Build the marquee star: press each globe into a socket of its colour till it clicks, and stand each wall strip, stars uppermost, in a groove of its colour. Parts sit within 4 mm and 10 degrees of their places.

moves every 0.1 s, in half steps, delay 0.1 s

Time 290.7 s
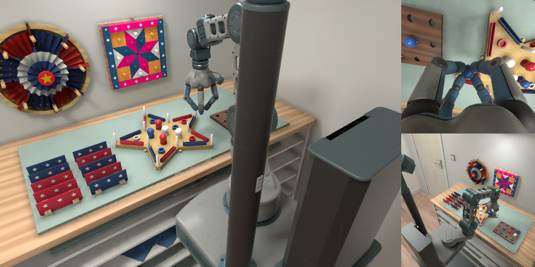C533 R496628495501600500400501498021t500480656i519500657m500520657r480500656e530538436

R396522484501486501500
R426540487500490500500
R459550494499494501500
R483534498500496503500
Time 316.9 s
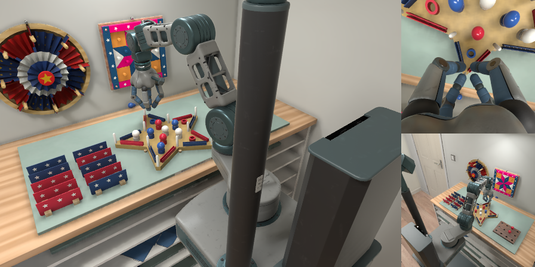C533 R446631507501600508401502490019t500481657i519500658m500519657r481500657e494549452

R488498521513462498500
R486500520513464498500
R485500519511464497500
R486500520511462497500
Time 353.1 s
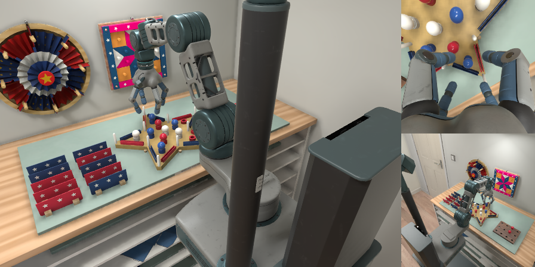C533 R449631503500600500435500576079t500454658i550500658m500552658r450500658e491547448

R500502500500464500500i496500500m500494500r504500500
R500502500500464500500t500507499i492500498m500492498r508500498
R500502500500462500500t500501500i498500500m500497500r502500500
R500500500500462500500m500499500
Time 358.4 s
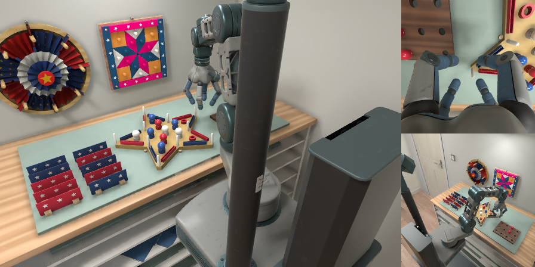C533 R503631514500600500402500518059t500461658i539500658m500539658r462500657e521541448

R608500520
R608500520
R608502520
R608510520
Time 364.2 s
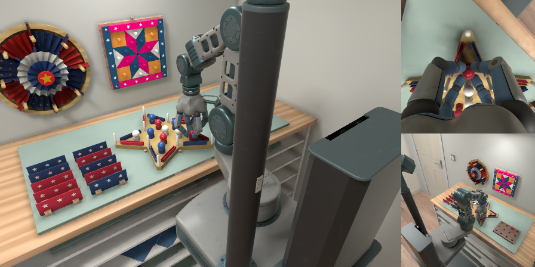C533 R491642472500600500410500457021t500481656i520500656m500521656r480500656e527538422

Rt500516492i476500487m500476487r522500488
Rt500505497i492500496m500491496r508500496
R500494500t500499500i501500500m500501500r499500500
R500484503t500497500i503500500m500503500r497500500
R507460510500502500500t500496500i505500500m500505500r495500500
R516444521500506500500t500482500i517500500m500517499r483500500
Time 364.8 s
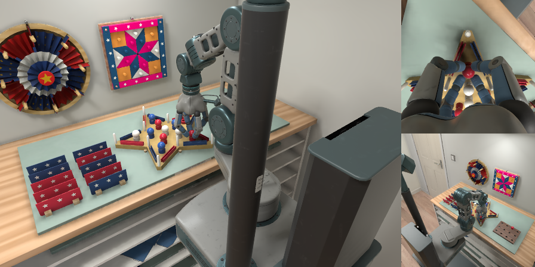C533 R491641472500600500410500457025t500479657i522500657m500523657r478500656e527538422

R538456547500514500500m500515500r485500501
R557476574500522500500t500488501i512500501
R568490588500526500500r495500501
R570498589500526500500
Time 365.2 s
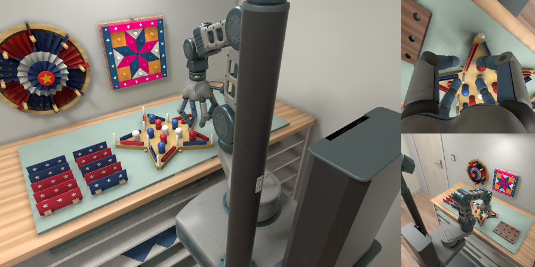C533 R498632481500600500406500466057t500462657i537500657m500538657r464500657e529538423

R570500589501526499500
R568502591501526499500
R568500591501524499500
R568500588501524499500
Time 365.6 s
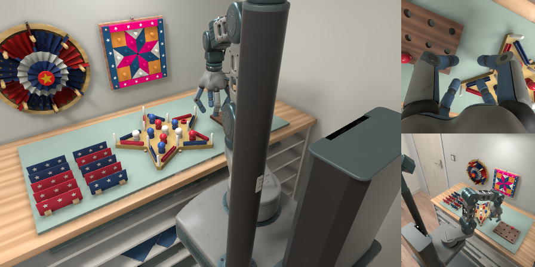C533 R513631500500600499401500484059t500461658i539500658m500539657r462500658e530538436

R568502588501526499500
R568504588503526500500
R568510588501526501500
R564518584503524500500
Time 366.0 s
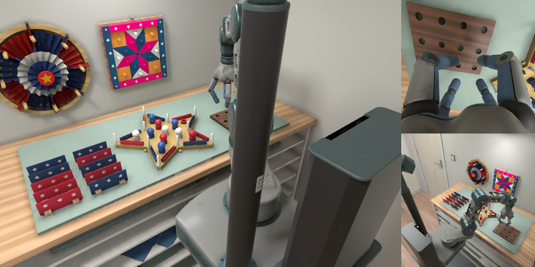C533 R528632519500600499400500503059t500461658i539500658m500539657r462500658e533542452

R548534563501520499500
R529542539501514499500
R512528520
R503510506
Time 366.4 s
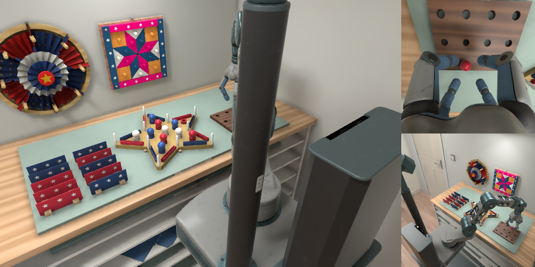C533 R538638533500600499401500517059t500461658i539500658m500539657r462500658e537549465

hold
hold
R499500501
R499510501t500512500i488500500m500489501r512500500
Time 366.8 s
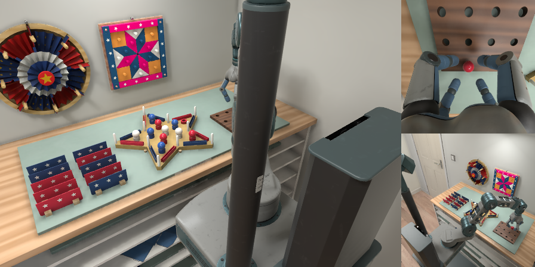C533 R539639534500600500402500518059t500461658i539500658m500539657r462500658e537550466

R499528499
R499536499t500513500i487500500m500489501r513500500
R499526499t500509500i488500500m500487500r512500500
R499510499i494500500m500494500r506500500
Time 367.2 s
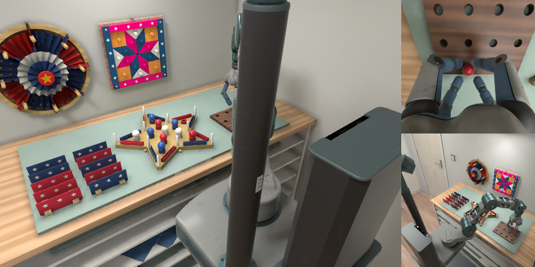C533 R539643534500600500402501518040t500472658i530500658m500531658r471500658e537551467

Rt500505500i494500500m500493500r506500500
R500500500t500505497i493500496m500493496r507500496
Rt500513493i480500489m500481489r519500489
R500486500t500519489i471500482m500471482r529500482
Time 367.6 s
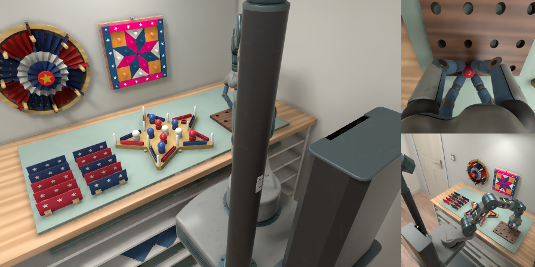C533 R538645534500600500402500518025t500479658i522500658m500522658r478500658e537551468

R499462499i471500482m500471482r529500482
R487440493500498500500t500519490i470500482m500471482r530500482
R467426482500494500500
R441434469500490500500t500519489i470500481
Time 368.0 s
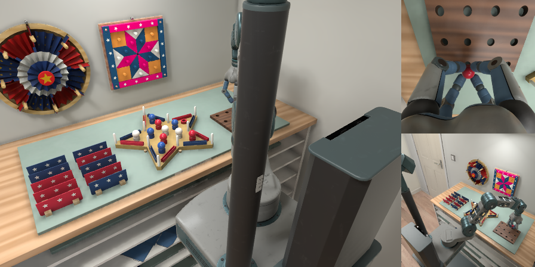C533 R538640533500600500402500518021t500480656i520500657m500521657r480500657e537549465

R421456458500488500500
R410480452499486501500
R406494451499486501500
R406500451500486500500
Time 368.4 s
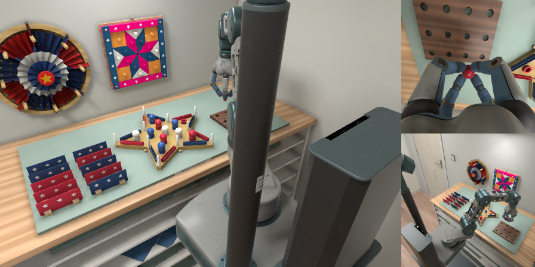C533 R523628525500600500400500509021t500481656i520500657m500521657r480500657e530544456

R407500450500486500500
R406500448499486501500
R407500450499486501500
R408508451499486499500
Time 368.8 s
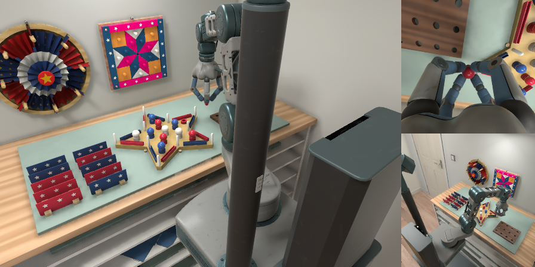C533 R502628514500600501400500499021t500481656i520500657m500521657r480500657e522541448

R410518452499488499500
R424532461499488501500
R454546475499490501500
R480542489
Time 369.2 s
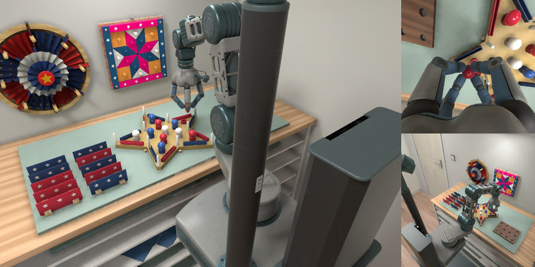C533 R486631505501600500400501490021t500481656i520500657m500521657r480500657e515541444

hold
R499504499
hold
hold
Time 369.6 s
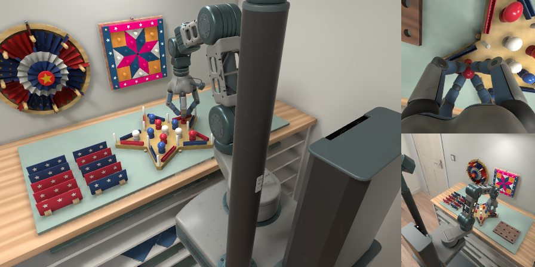C533 R481637503500600499401500487021t500481656i520500657m500521657r480500657e513541446

R501512501
R500524500
R500530500
R500530500
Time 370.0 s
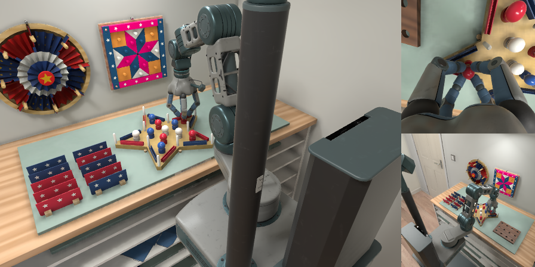C533 R481640503500600499401500487021t500481656i520500657m500521657r480500657e512542447

R500530500
R501536499
R500536500
R500532500499500499500
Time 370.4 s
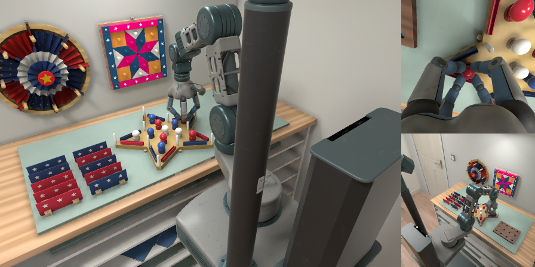C533 R481642503500600500401500487021t500481656i520500656m500520656r480500656e512542448

R500516500
R500500500
R500496500
hold
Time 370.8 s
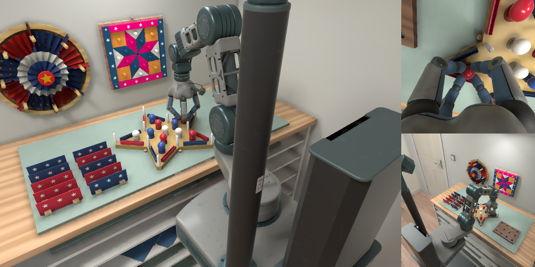C533 R481642503500600500401500487021t500481656i520500656m500520656r480500656e512542447

hold
Rt500515493i477500487m500477487r523500487
Rt500505498i492500497m500492497r508500497
R500494500t500499500i501500500m500501500r499500500
R500486500t500497500i503500500m500503500r497500500
R500466500t500495499i505500499m500505499r495500499
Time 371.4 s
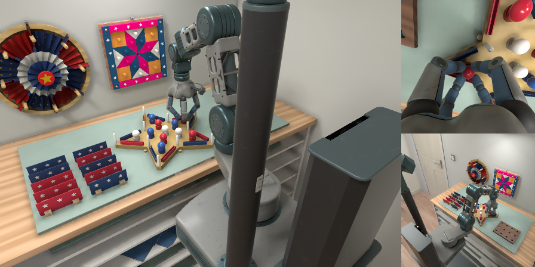C533 R481642503500600500401500487024t500479656i521500657m500522657r479500657e512542447

R500450500t500482501i517500500m500517500r482500500
R500446500t500484501r484500500
R500452500i512500501m500512501r488500501
R500470500
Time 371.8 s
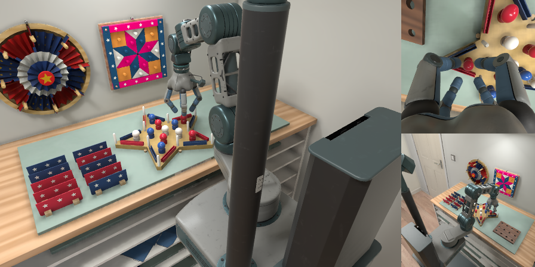C533 R481633503500600500401500487051t500464657i534500657m500535657r466500657e514541444

hold
Rr499500500
Rr499500500
hold
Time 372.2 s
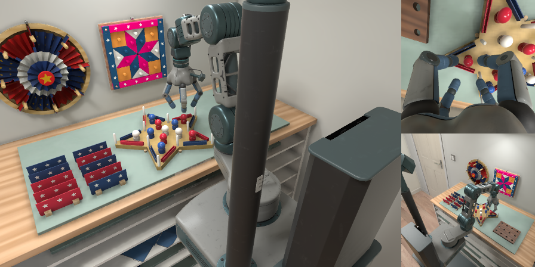C533 R481629503500600500401500487059t500461657i539500657m500539657r461500657e514540443

Rt500497501i505500501m500503501r495500501
Rt500484504i522500504m500516504r479500504
Rt500465504i554500499m500535504r446500499
Rt500458501i566500489m500546500r434500489
Rt500462496i557500483m500540496r443500483
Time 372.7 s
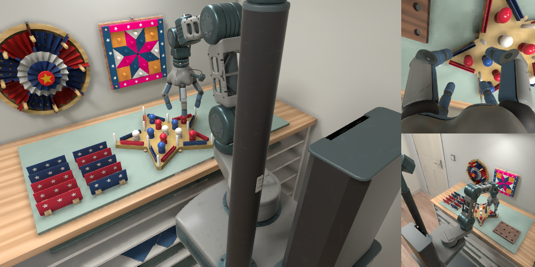C533 R481629503500600500401500487105t500437662i572500661m500561662r428500661e514540443

Rr461500480
Ri520500487r480500487
Ri512500490r489500491
Rt500499500
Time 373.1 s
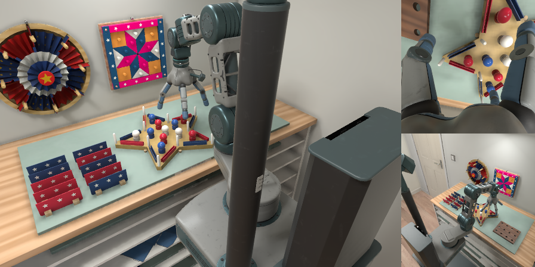C533 R481629503500600500401500487160t500407657i618500643m500592658r380500642e514540443

R493500487500504500500t500513500m500488500
R480500466500510500500t500513500
R463500440500518500500t500511500m500488500
R450500419500526500500t500511500m500489500
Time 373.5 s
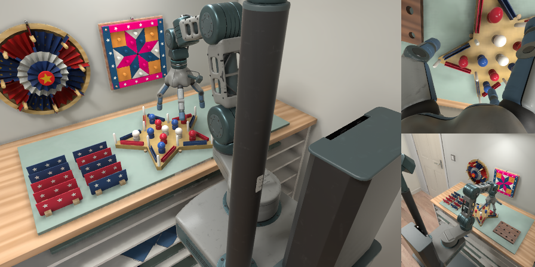C533 R480629500500600500400500490148t500417658i624500638m500584658r376500639e514540441

R444500405500532500500t500512500m500489500
R441498402500532500500t500511500m500489500
R441498402499532499500t500511500m500489500
R441500402497532500500t500512500m500489500
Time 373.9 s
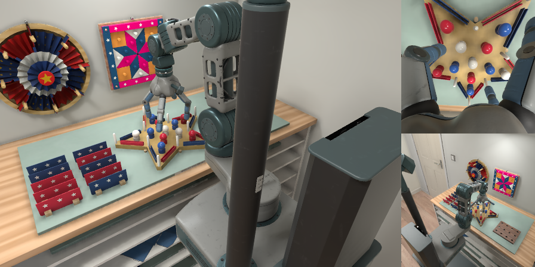C533 R467629478500600501401500515120t500431658i624500638m500570658r376500639e512538429

R441502402499532501500t500511500m500489500
R441500402499532501500t500512500m500489500
R441500402497532500500t500512500m500489500
R441500402497532500500t500512500m500488500
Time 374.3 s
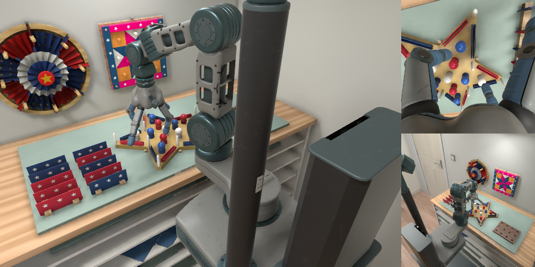C533 R455629457500600501408500538093t500446658i624500638m500558658r376500639e509538418

R441500405500534500500t500512500m500488500e481500471
R443500404500534500500t500513500m500488500
R441500402499532501500t500513500m500487500
R441500402499532501500t500513500m500487500
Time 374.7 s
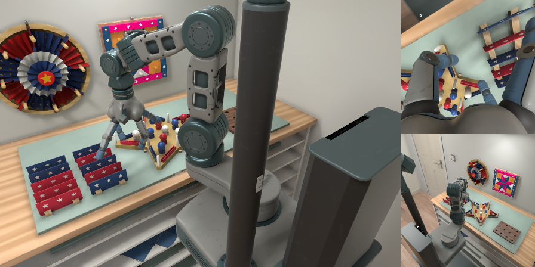C533 R442629436501600501420500560063t500462658i624500638m500544658r376500639e505538411

R440506404499532501500t500513500m500487500
R441516405499532501500t500513500m500487500
R452528420499530501500t500506499m500486499
R468542447499522501500t500506499m500487499
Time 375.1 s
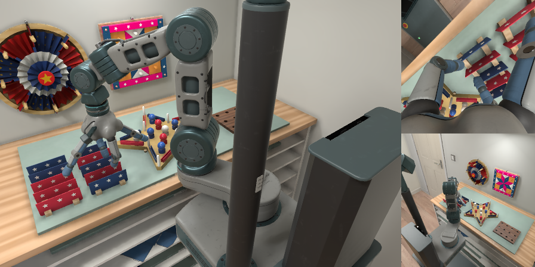C533 R430631416500600500436500577032t500478658i624500638m500529658r376500639e496538404

R485540472499514501500t500505499m500495498
R496522490t500512495i498500502m500488493r502500502
Rt500502499i500500501m500495498r500500499
R500498503500500500500t500507496i498500502m500485494r502500502
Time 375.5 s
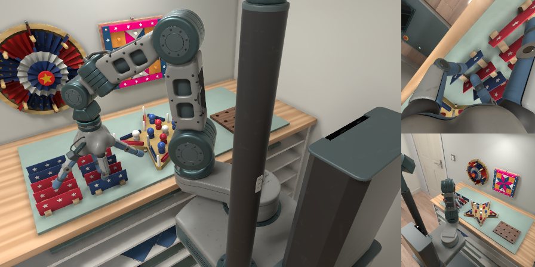C533 R427638410500600500443500582011t500487655i623500639m500516654r377500639e490538401

Rt500495503i501500499m500503504r499500499
R500500500t500501500i499500500m500500501
R500504500t500498503i502500499m500505504
R500518500t500501502m500500503r499500499
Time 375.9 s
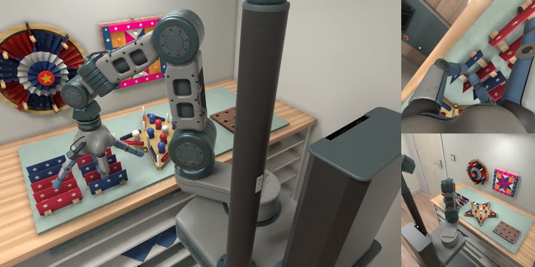C533 R427638411500600500443500582009t500486656i623500639m500513655r377500639e489538402

R501530501t500501502
R501528501t500504501m500497501
R501516501t500505500m500495500
R500506500t500506500m500494500
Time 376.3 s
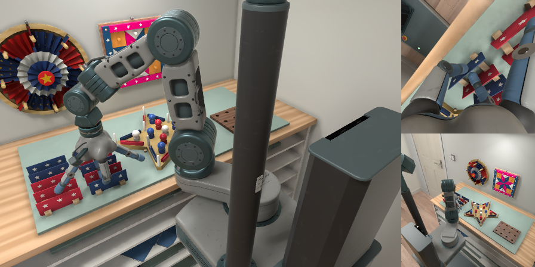C533 R427643411500600500443500582005t500488658i624500638m500513658r376500638e487538402

Rt500505500m500495500
Rt500505497m500493496
R500496500t500513491i497500503m500480486r503500502
R500478500t500520485i493500506m500468475r506500505
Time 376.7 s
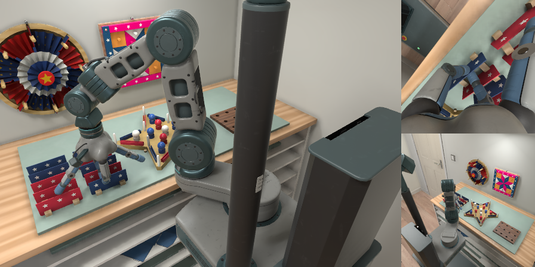C533 R427643411500600500443500582000t500492658i624500638m500509658r376500638e486538402

R500452503t500522484i493500506m500467473r507500506
R502428516500498500500i493500506m500467474r507500505
R501418534500496500500i493500505r507500505
R501436565500496500500t500521486i493500505r507500505
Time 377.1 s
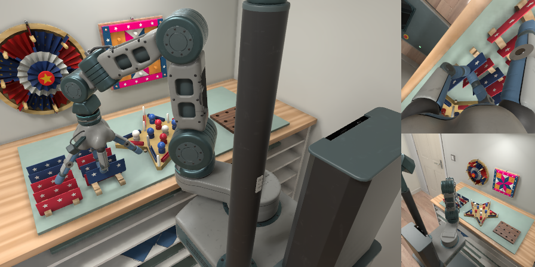C533 R427632413500600500442500582000t500494656i617500645m500508656r384500645e491538402

R502464590501496499500i493500505r507500505
R504486603501494499500i493500505r507500505
R504496606503494500500i493500505r507500504
R504500606503494500500i495500503r507500504
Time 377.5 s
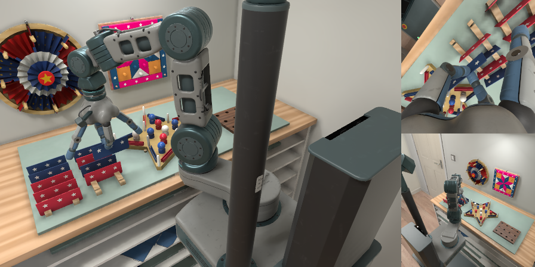C533 R427624431500600501439499579000t500494656i608500651m500508656r392500651e493538407

R504500606503494500500i499500500r507500504
R502500607503494500500i502500499r507500503
R502500607i499500500
R504502606501496501500
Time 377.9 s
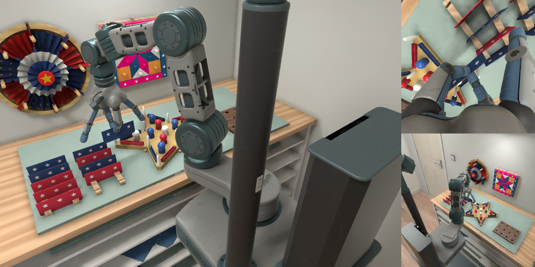C533 R428624451500600502436499577000t500494656i606500652m500508656r399500654e489539417

R505502602501494501500i499500501r501500501
R503508583504494501500i497500502
R501514562
R499510533i501500499
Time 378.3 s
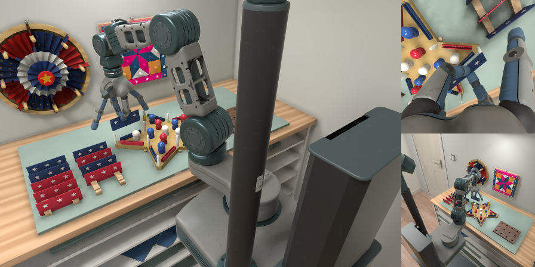C533 R428626474500600503433498574000t500494656i604500653m500508656r402500656e484542429

hold
Ri501500499
Ri498500501
hold
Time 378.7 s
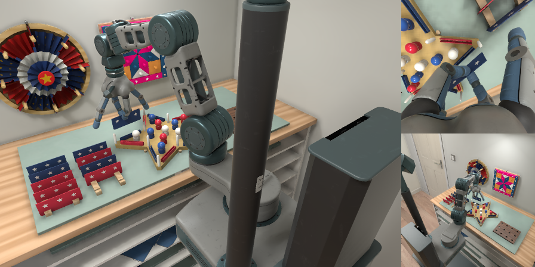C533 R428627477499600504433497574000t500494656i605500652m500508656r402500656e483543431

R501508499i496500502
R504520496497500500500
R507528493
R511528491i497500501
